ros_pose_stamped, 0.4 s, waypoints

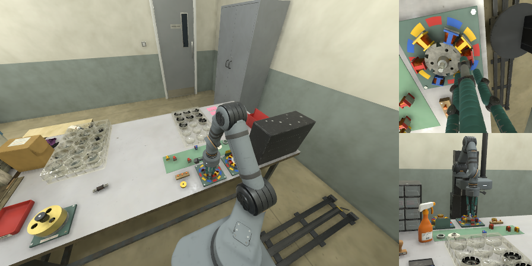R 458 -109 56, 1 0 -100, -84 -54 0, 31. Base. Camera 19 137 821, 71 -28 -64, -37 -93 0
pose: {position: {x: 0.4578, y: -0.1095, z: 0.0557}, orientation: {x: 0.877, y: -0.481, z: 0.004, w: 0.000}}
gripper: {position: 0.0306}
base: {forward: 0.0000, left: 0.0000, turn_left: 0.000}

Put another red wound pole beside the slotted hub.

pose: {position: {x: 0.4744, y: -0.1023, z: 0.0902}, orientation: {x: 0.838, y: -0.546, z: 0.004, w: 0.000}}
base: {forward: 0.0000, left: 0.0003, turn_left: 0.000}
